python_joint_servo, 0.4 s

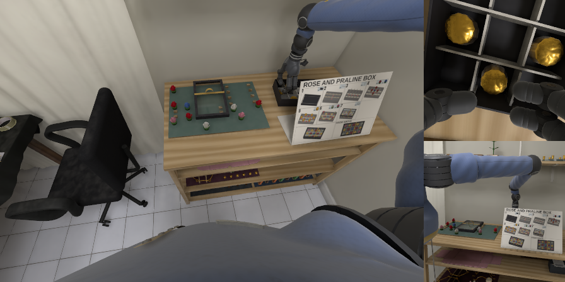R joints 101 45 -123 76 -67 13 -63, 873 -498 65, 0 0 -100, -100 -8 0, 36, tips 0 -30 158, 15 28 160, -15 28 160. Torso joints 706. Base. Head -6 57. Camera 128 -16 718, 54 -5 -84, -10 -99 0
arm.servo_j([1.764, 0.793, -2.152, 1.329, -1.165, 0.230, -1.108])
arm.gripper.move(0.036)
arm.move_thumb(0.000, -0.030, 0.158)
arm.move_index(0.015, 0.028, 0.160)
arm.move_middle(-0.015, 0.028, 0.160)
torso.move(0.706)
base.move(0.000, 0.000, 0.000)
head.move(-0.103, 0.988)

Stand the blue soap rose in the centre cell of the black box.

arm.servo_j([1.783, 0.733, -2.144, 1.425, -1.171, 0.213, -1.036])
arm.move_index(0.015, 0.029, 0.160)
head.move(-0.101, 0.988)
